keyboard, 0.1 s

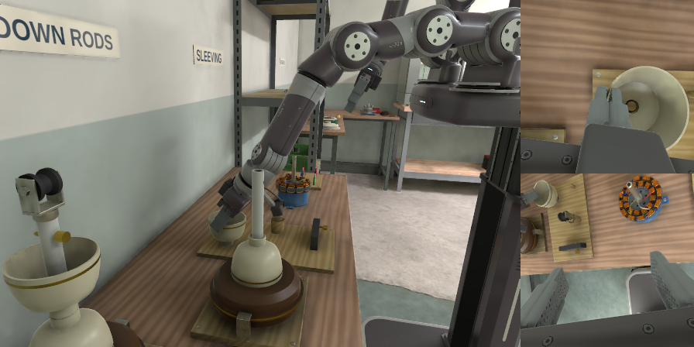R 297 91 1087, -48 84 -26, 15 37 92, 94. L -98 354 734, -54 82 22, 37 0 93, 4. Base. Camera 431, 0 29 96, 100 -1 0

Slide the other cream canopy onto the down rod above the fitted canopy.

L> r10 x4
